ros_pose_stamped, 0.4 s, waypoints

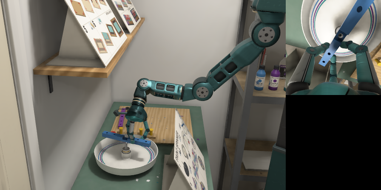R 471 339 140, -4 15 -99, 29 -94 -15, 36, tips 0 -20 157, 25 15 152, -26 15 153. Base. Camera -344 1258 869, 59 -71 -39, -76 -65 1
pose: {position: {x: 0.4709, y: 0.3386, z: 0.1398}, orientation: {x: -0.986, y: -0.150, z: 0.011, w: 0.076}}
gripper: {position: 0.0362}
thumb: {thumb_x: 0.0000, thumb_y: -0.0203, thumb_z: 0.1570}
index: {index_x: 0.0252, index_y: 0.0146, index_z: 0.1525}
middle: {middle_x: -0.0258, middle_y: 0.0149, middle_z: 0.1532}
base: {forward: 0.0000, left: 0.0000, turn_left: 0.000}

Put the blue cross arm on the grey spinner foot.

pose: {position: {x: 0.4707, y: 0.3380, z: 0.1100}, orientation: {x: -0.986, y: -0.150, z: 0.009, w: 0.077}}
gripper: {position: 0.0212}
thumb: {thumb_x: 0.0000, thumb_y: -0.0008, thumb_z: 0.1486}
index: {index_x: 0.0188, index_y: 0.0111, index_z: 0.1499}
middle: {middle_x: -0.0227, middle_y: 0.0129, middle_z: 0.1522}
